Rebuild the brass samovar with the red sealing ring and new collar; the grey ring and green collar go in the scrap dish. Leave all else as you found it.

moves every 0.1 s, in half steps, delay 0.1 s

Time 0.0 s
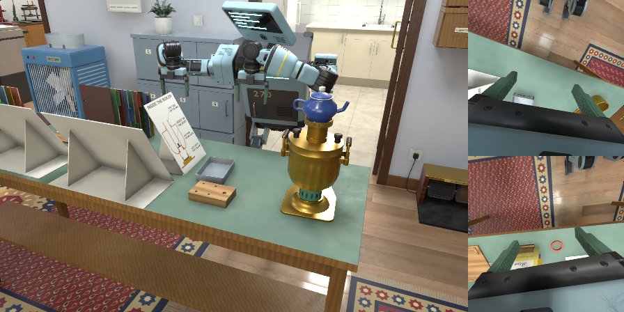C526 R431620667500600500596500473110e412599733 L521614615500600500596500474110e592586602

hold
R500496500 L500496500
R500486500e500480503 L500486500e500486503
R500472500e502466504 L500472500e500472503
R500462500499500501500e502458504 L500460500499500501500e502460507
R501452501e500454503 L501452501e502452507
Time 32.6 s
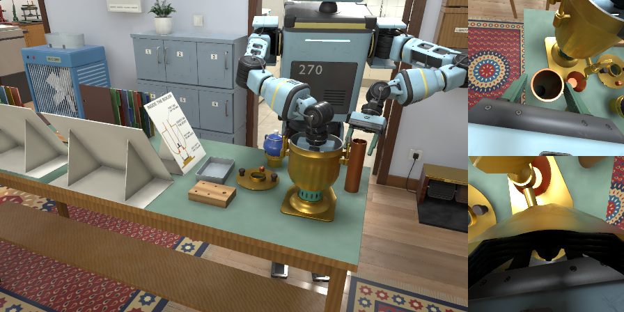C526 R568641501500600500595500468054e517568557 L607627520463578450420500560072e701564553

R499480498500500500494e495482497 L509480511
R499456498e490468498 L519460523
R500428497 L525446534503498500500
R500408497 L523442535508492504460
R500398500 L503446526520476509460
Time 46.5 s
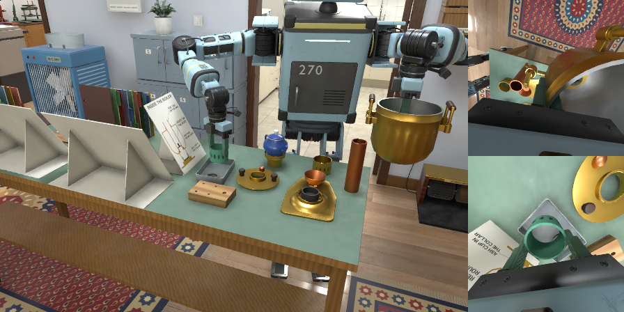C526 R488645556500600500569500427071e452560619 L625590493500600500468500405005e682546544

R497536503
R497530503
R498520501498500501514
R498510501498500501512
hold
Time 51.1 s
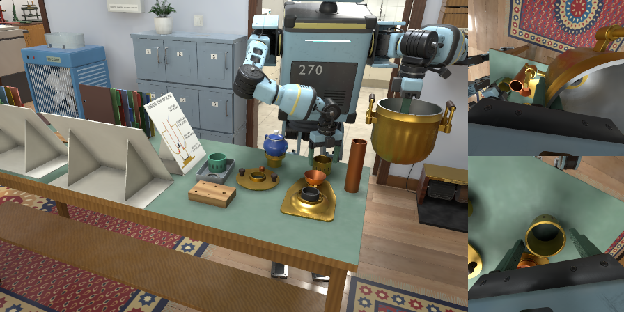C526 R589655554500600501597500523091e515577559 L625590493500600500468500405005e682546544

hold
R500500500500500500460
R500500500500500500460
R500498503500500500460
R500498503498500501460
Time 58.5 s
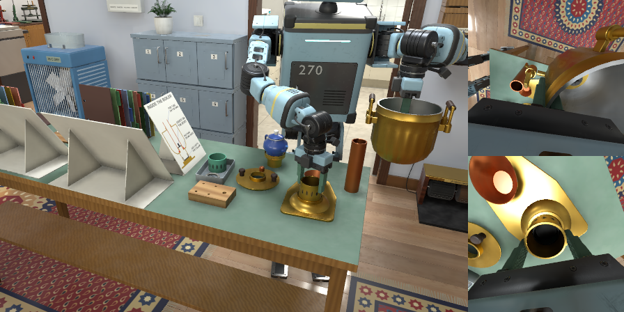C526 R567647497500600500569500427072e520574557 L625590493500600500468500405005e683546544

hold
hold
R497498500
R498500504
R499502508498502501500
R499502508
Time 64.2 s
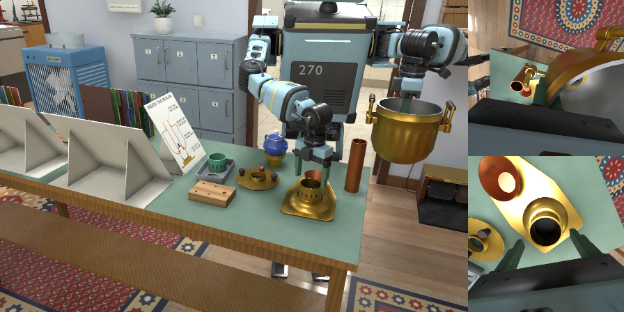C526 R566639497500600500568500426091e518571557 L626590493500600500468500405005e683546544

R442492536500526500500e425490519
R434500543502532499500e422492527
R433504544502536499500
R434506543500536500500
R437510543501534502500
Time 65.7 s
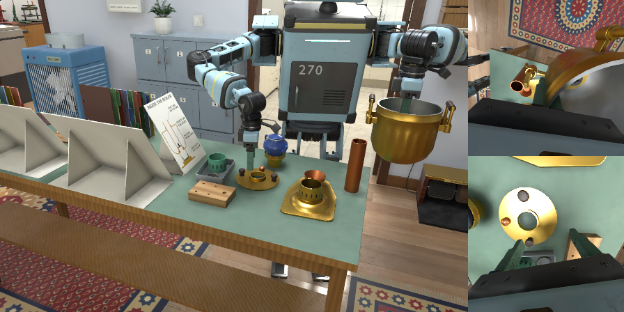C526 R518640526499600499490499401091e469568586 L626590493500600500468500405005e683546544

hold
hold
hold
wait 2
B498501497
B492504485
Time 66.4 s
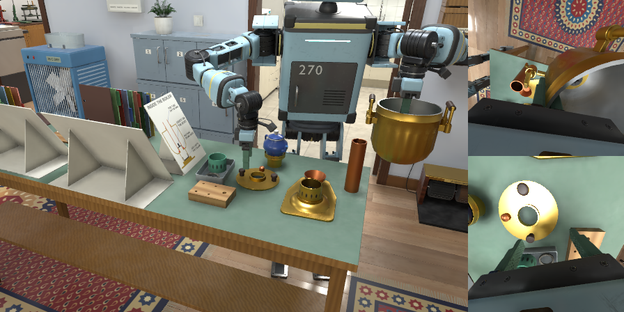C526 R516640527499600500488499401091e468568587 L626590493500600500468500405005e683546544

B482510468
B472516452
R502494509 B467519442
B466520439
B469518445
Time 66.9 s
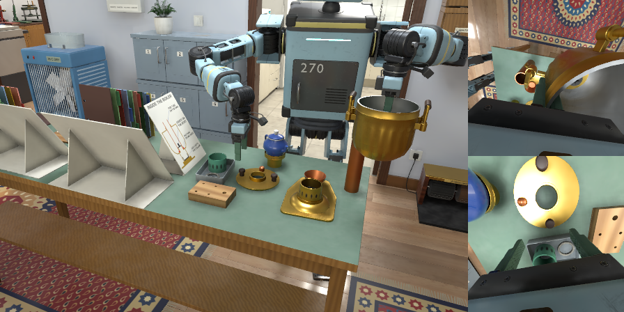C526 R510640549499600500475500403091e470568614 L614590500500600500456500410005e678546543

B476514458
B486508476
hold
hold
hold
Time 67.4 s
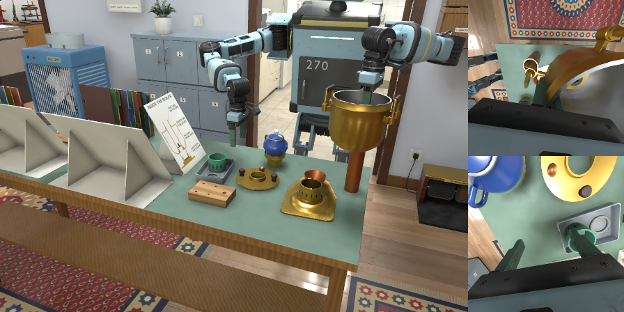C526 R507640571499600499462499407091e476568641 L605590510500600500444500417005e673546543

hold
hold
hold
hold
hold
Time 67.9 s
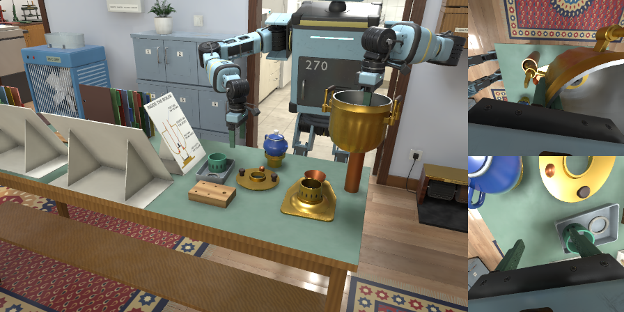C526 R507640570499600500463499407091e476568640 L604590509500600500445500417005e673546543

hold
hold
R481498519500500500476 L500490503
R462498539
R446502560
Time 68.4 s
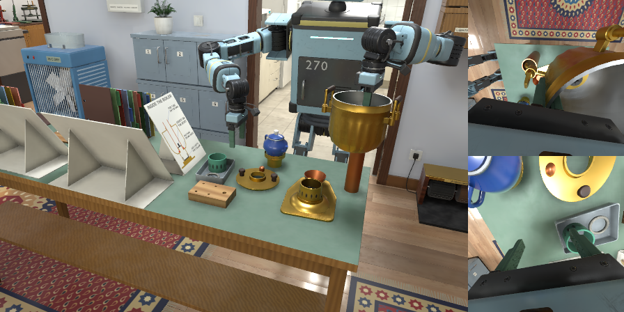C526 R506640571499600500463500407084e475568642 L604590509500600500445500417005e673546543

R440510575
R442518586
R445524589
R448530588
R451532588
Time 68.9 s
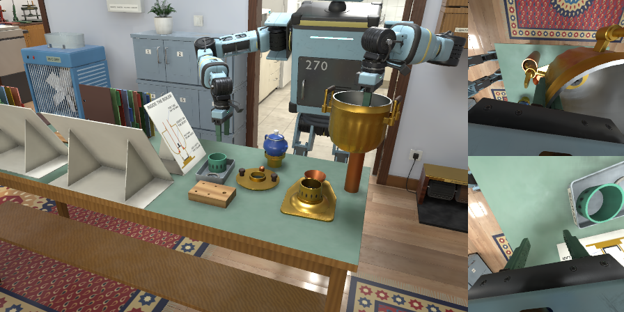C526 R490644591500600500463500407067e470566663 L604590509500600500445500417005e673546543

R448534588
R445534586
R440534582
R436532577
R426528570499500502500
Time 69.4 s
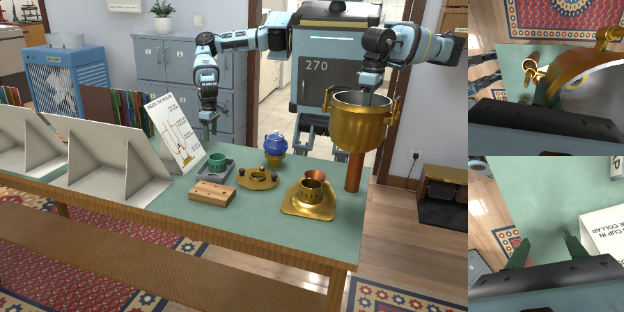C526 R475653613500600500463500407067e470563683 L604590509500600500445500417005e673546543

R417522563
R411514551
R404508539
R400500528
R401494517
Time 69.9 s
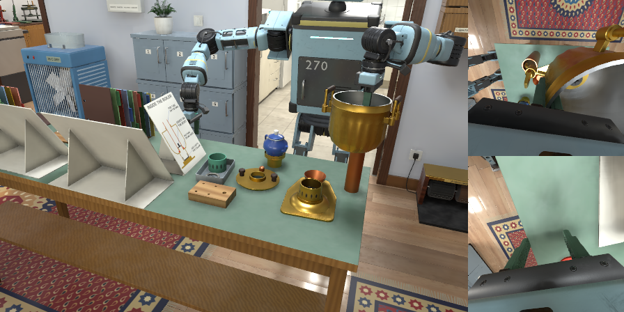C526 R453659628501600500463500407067e471561691 L604590509500600500445500417005e673546543

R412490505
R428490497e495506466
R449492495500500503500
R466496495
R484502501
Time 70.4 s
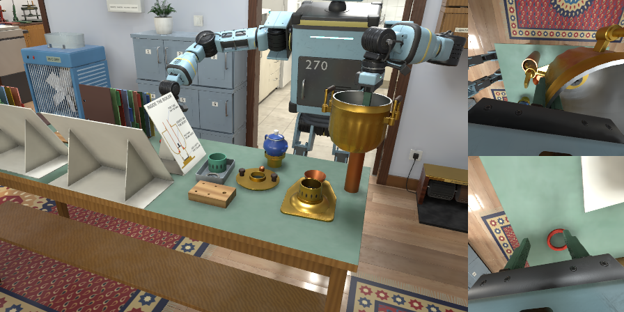C526 R431657628501600499463500407067e470562684 L604590509500600500445500417005e673546543

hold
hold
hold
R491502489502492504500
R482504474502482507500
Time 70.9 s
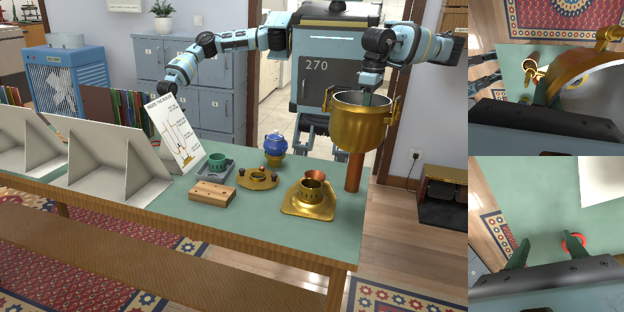C526 R429657628500600500463500407067e470563683 L604590509500600500445500417005e673546543

R473506466503476510500
R466506468503476512500
R464508474502478511500
R464508481501484508500
R471506489
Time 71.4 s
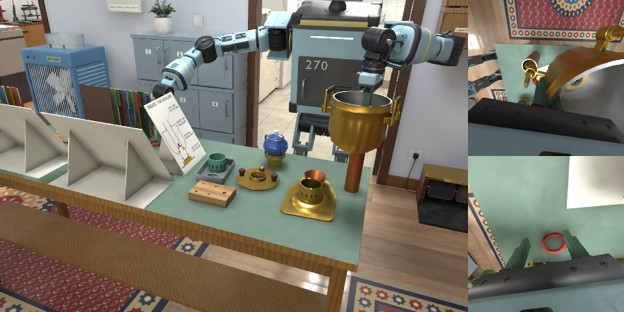C526 R421659620491600501483500401067e470567674 L604590509500600500445500417005e673546543

R481504491
R490502497
hold
hold
hold
R499510502
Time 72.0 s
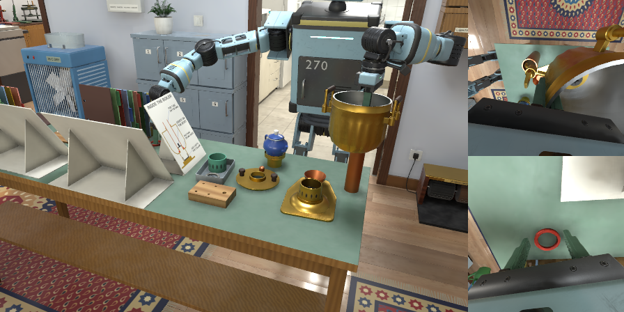C526 R418660618490599501484500401067e470570669 L604590509500600500445500417005e673546543

R497518500
R498518499
R500512500
R500506503
hold
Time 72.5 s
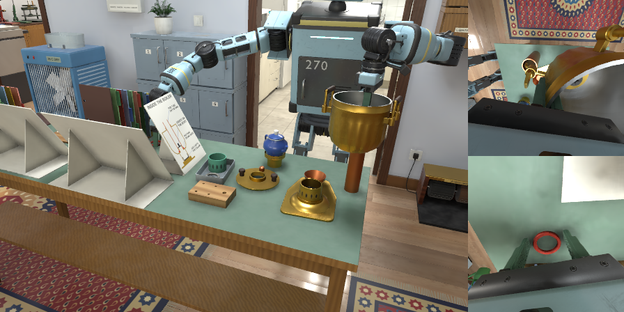C526 R417663618490599501484500401067e471572666 L604590509500600500445500417005e673546543

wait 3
R500498500
hold
R500500500
R500500500
hold
R500500500500500500483
hold
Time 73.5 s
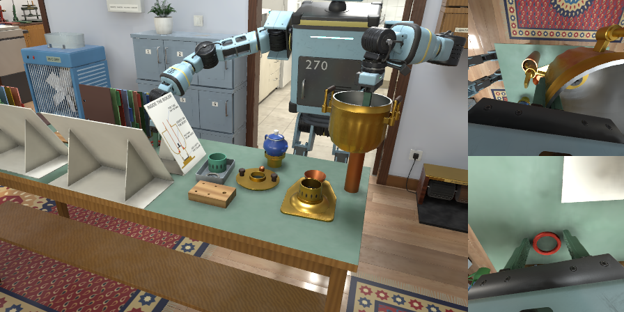C526 R417664618490599501484500401067e471572666 L604590509500600500445500417005e673546543

hold
R500498503
hold
R507500508500500500493
R517500515500500500504
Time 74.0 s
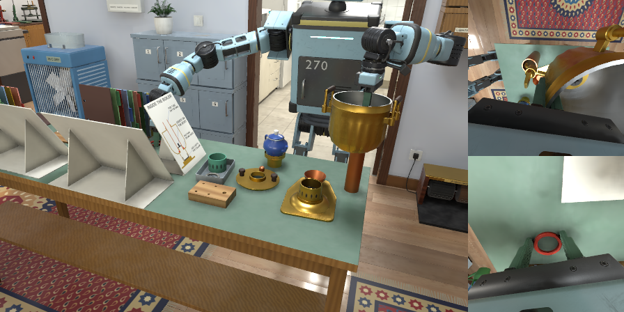C526 R417664618490599502484500401054e471572666 L604590509500600500445500417005e673546543

R522498521499500494500
R525498523497500490500
R528498523498500489500
R528500523497500488500
R523500519497500490500
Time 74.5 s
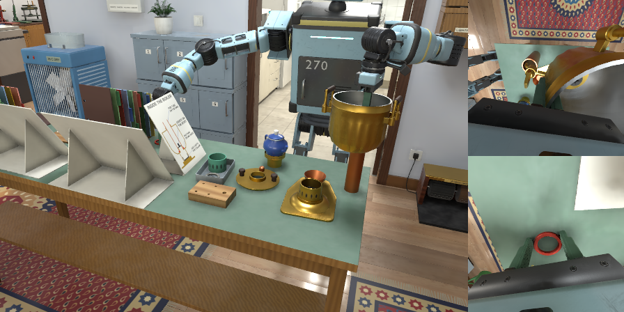C526 R423663623495600501484500401054e470569673 L604590509500600500445500417005e673546543

R517500515499500494500
R509498509
R504496505
R500480503
R503462500
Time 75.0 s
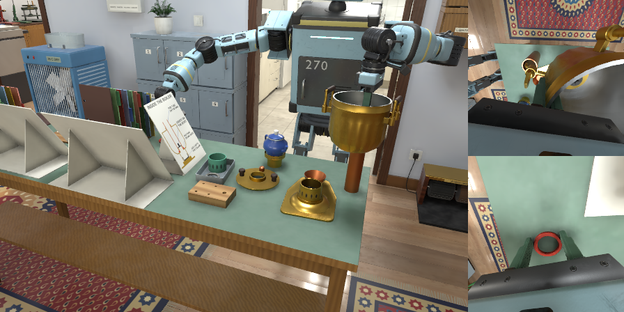C526 R427663626500600500485500401054e470568677 L604590509500600500445500417005e673546543

R517460500500496500500
R535470503501490498500
R563476502500484497500
R590480499498478499500
R603484498500474500500
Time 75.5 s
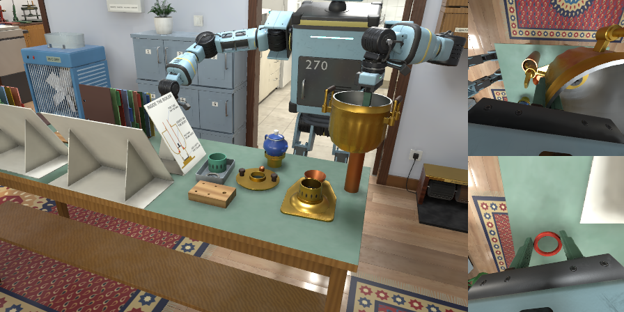C526 R434655626500600500491500400054e470563685 L604590509500600500445500417005e673546543

R607486496501472498500
R609486490500470497500
R607486486500468497500
R606486481501468498500
R603484474501468498500
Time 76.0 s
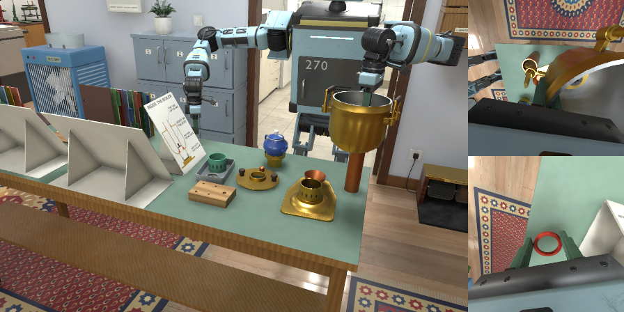C526 R462651624500600500518500402054e472558693 L604590509500600500445500417005e673546543

R599482466501466498500
R593478457498466499500e491506461
R586474444498466499500e490510443
R576468429500466500500
R561466420501466498500
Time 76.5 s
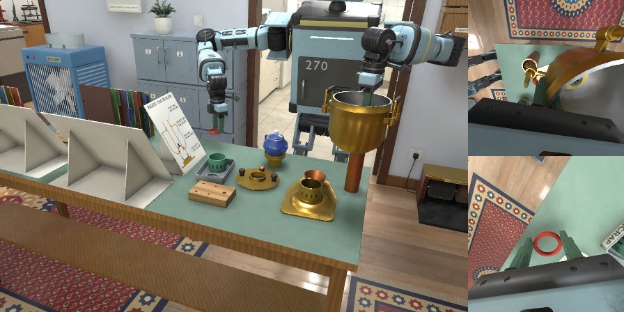C526 R488645614500600499548500412054e470561685 L604590509500600500445500417005e673547543

R544462413500468497500
R528460407498468499500
R520458405499470502500
R517456406500472500500e512494409
R519458410498474499500e515490415
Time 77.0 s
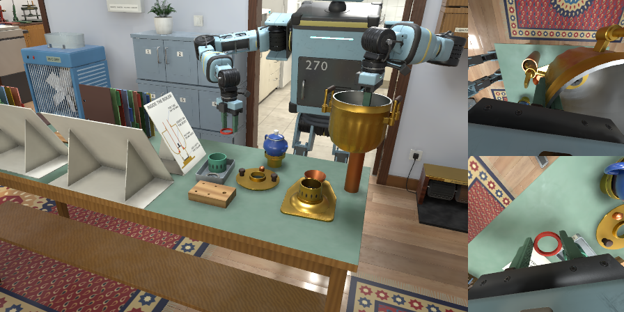C526 R499634590500600500572500430054e470564662 L604590509500600500444500417005e673546543

R525460422497476500500
R529468440499482502500
R529474457500490500500
R524482473
R514492491
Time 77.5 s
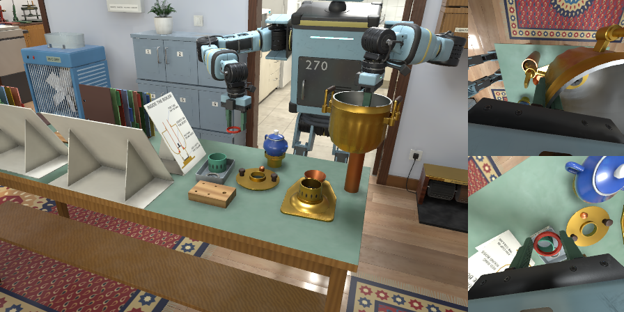C526 R506625571500600500584500445054e474562643 L604590509500600500445500417005e673546543

hold
hold
hold
hold
hold
B503498505
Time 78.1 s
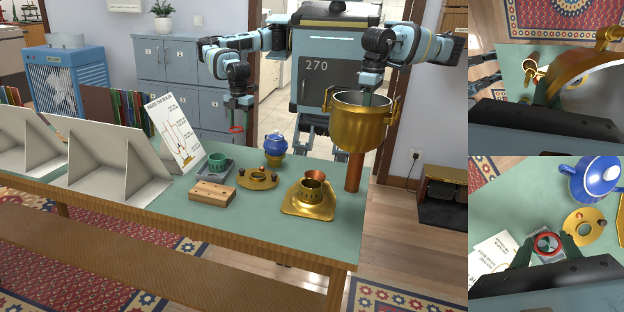C526 R508624570500600500584500445054e475562641 L604590509500600500445500417005e673546543

B511494518
R498500499 B522488536
B532483551
B538481559
B538481559
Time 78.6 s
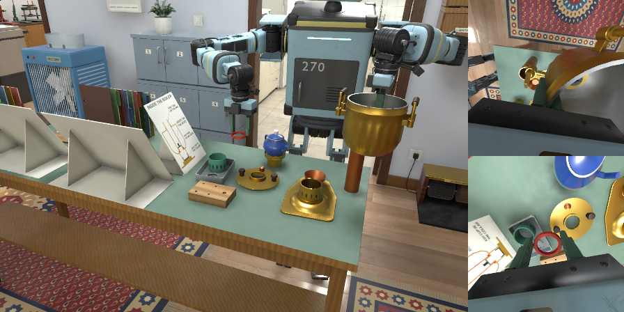C526 R510624550500600500589500455054e470562622 L613590502500600499455500411005e676546543

B532484551
B522489536
B510495518
hold
hold
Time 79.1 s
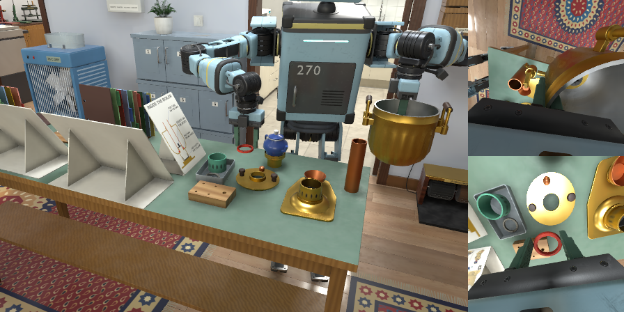C526 R515624527500600501595500468054e465562588 L623590492500600500468500405005e681546543

hold
hold
hold
hold
hold
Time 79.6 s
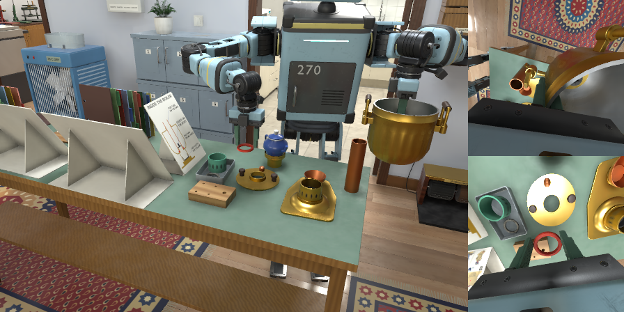C526 R515624528500600500595500468054e465562588 L623590493500600500467500406005e681546543

L480490514
L458492521
L430492531
L414488537
L405492542
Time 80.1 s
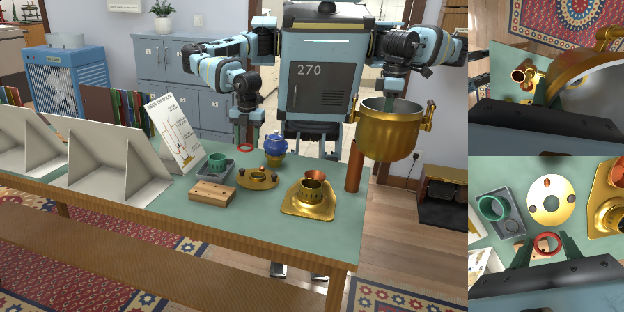C526 R515624528500600500595500468054e465562588 L613590498500600500468500405005e677547542

L408502542e439498488
L412518541e441506491
L417532537e442514493
L423544535e444522494
L430554531e448526496
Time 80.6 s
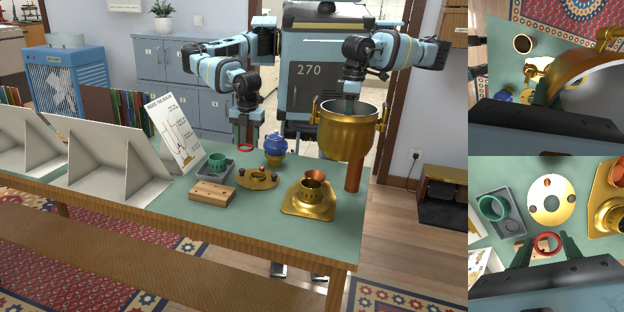C526 R515624528500600500595500468054e465562588 L589597509501600499467500405005e661549540

L438562528e453530500
L447564523e457532501
L458558519e463530502
L469550513e473526502
L481536508e483518501
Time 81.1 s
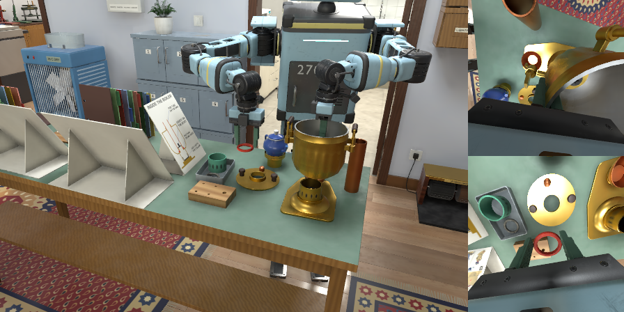C526 R515624528500600500595500468054e465562588 L574616516501600500467500406005e648558540

L488520504e490510500
L496504501e496502498
Le499496498
L500490500494498502500
hold
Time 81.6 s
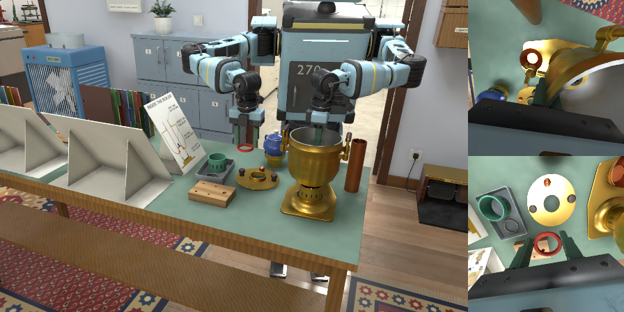C526 R515624528500600500595500468054e465562588 L572621517501600500467500405005e645562541

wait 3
L500492497
L501494494
L499498493
L499498496
L499500498
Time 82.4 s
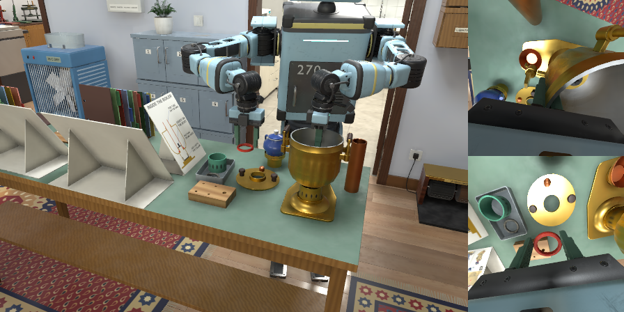C526 R515624528500600500595500468054e465562588 L572622516500600500468500405005e645563541

L499500498
L499500498
L500502500
L500504500
L500490500494500502500
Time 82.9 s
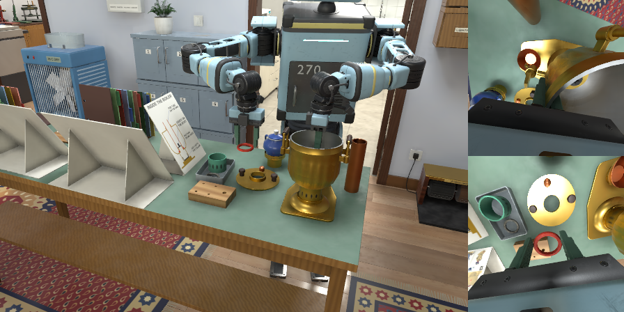C526 R515624528500600500595500468054e465562588 L572624516501600498468498405005e645563541

L499490498497500503500
hold
hold
L500492500
hold
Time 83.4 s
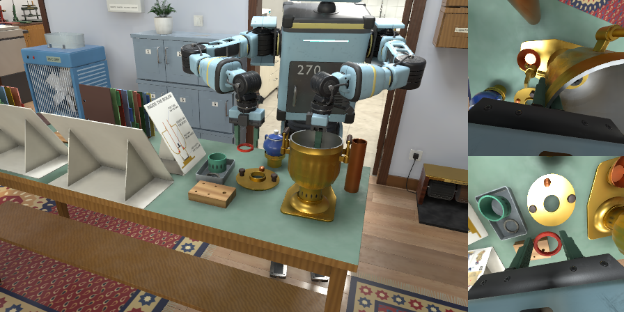C526 R515624528500600500595500468054e465562588 L572624516500600498468498405005e645564541

L500492500497500503500
L501492504
L502492509
L501492507
hold
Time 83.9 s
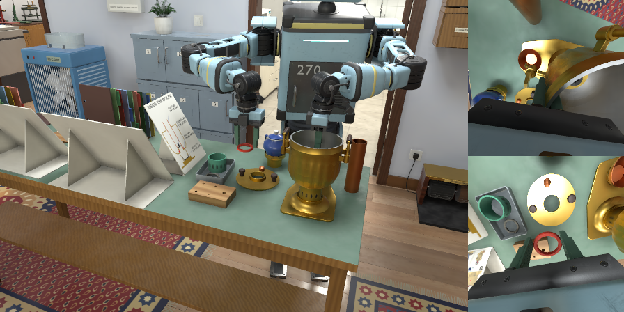C526 R515624528500600500595500468054e465562588 L572624517500600499468499405005e646564541

L497492500
L494492499
L493494498
L493494495
L495494494
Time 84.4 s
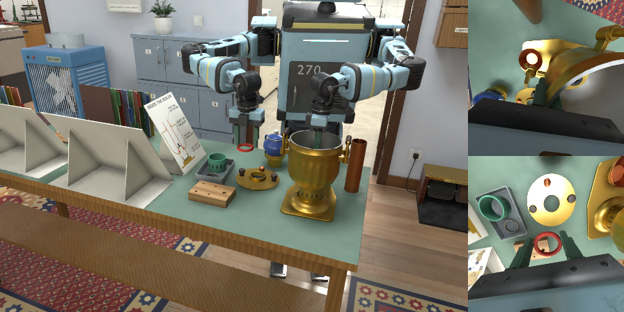C526 R515624528500600500595500468054e465562588 L572624517501600499468500405005e645564541

L498494494
L499494493
L502494493
L505494493
L506494495
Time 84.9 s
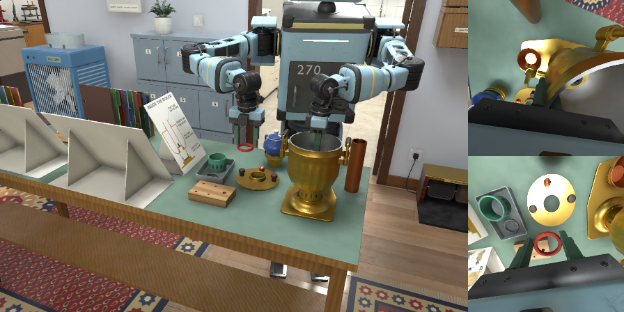C526 R515624528500600500595500468054e465562588 L572625516500600500468500405005e644565541

L506494498
L506494501
L505494503
L503494503
L498494504496500501500
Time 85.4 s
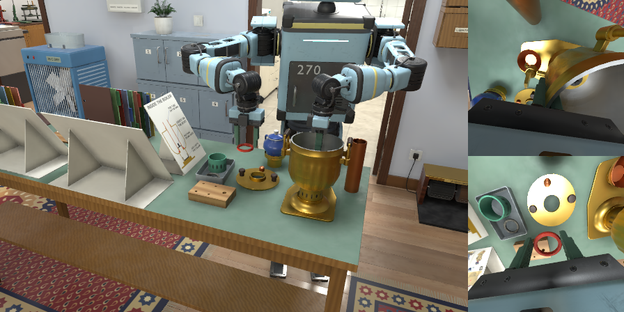C526 R515624528500600500595500468054e465562588 L573625516500600499468499405005e646565541

L497492505
L496492501
L495494497
L496494495
hold
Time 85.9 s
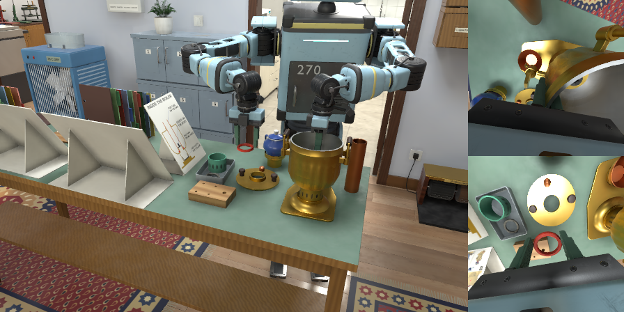C526 R515624528500600500595500468054e465562588 L573625517500600499468499405005e646565541

hold
L500492500
L500492500494500502500
hold
hold
L501490502494500502500
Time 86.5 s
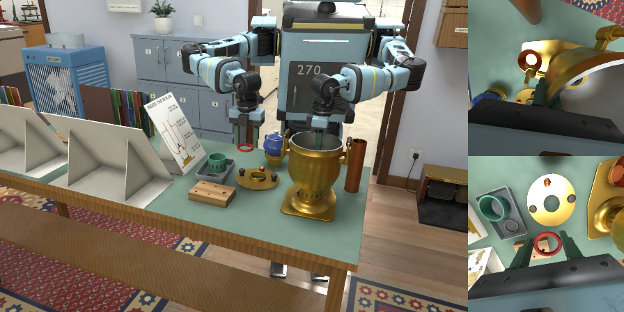C526 R515624528500600500595500468054e465562588 L572625517500600499468499405005e646565541

hold
hold
L499490498
L499500498500500500521
hold
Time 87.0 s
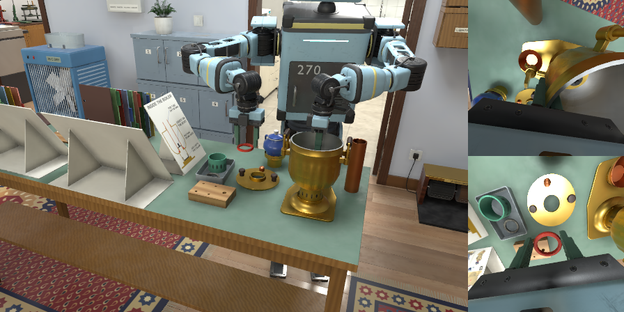C526 R515624528500600500595500468054e465562588 L573625517500600500468500405005e646565541

hold
hold
hold
hold
L500500500
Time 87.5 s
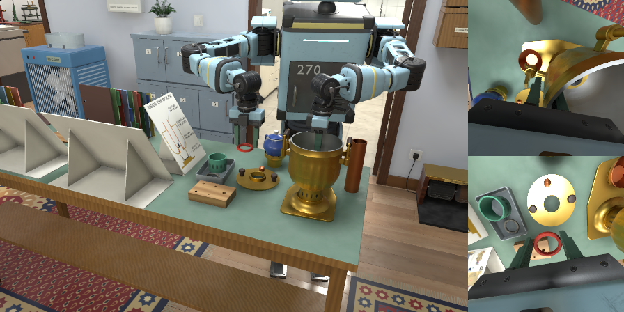C526 R515624528500600500595500468054e465562588 L573625517500600500468500405025e646565541

hold
R502496499 L500496500
R514482491 L499476498
R529464484 L497450497
R541442474 L497426497
R550426469 L500416500
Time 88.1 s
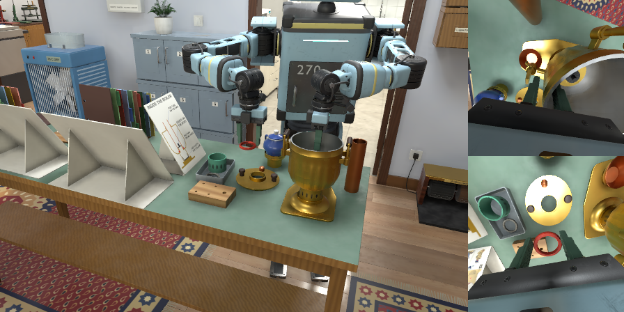C526 R518620527500600500595500468054e467561586 L572620516500600499468499405026e646562541

R553420467 L501424502500504500500
R557420466 L507442502498512501540
R563426464e552462453 L523464507491530505540e542478494
R568432460e559462452 L543482511484548508540e575486493
R577446458e568470450 L555496517479562509528
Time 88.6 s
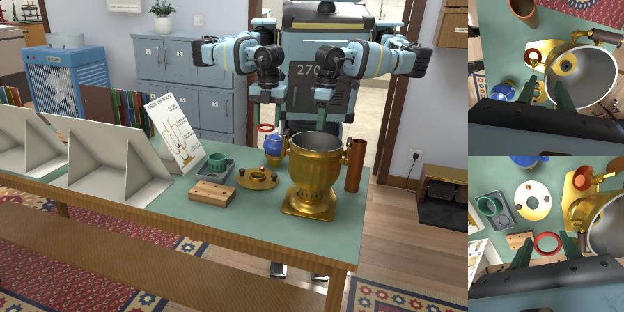C526 R532600518500600500595500468054e478553574 L574603517498600496458496409044e650554540

R585460456e576478451 L555504517477568506500
R588478456e583486453 L552510517474570503500
R588494456499500498500e588492459 L551512515471570503500
R587518458e587504465 L550512514469568500500
R581536463 L550512514467566498500
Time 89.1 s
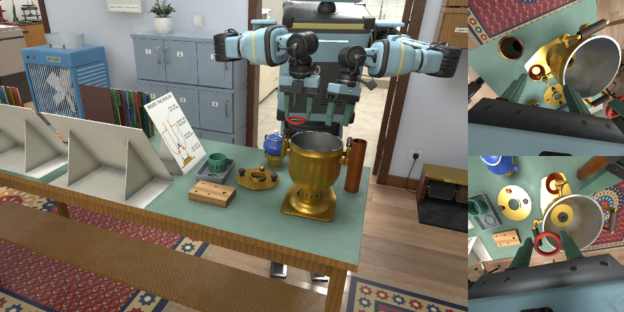C526 R555591507500600501595500468054e500547561 L588604521485597479414477454072e674555541

R557558474 L548518515467566494500
R531566485 L550516514464566491500
R511580494 L549516512463564489500
R500590500 L550520514461560488500
R498586501e498540501 L551526512460558486500
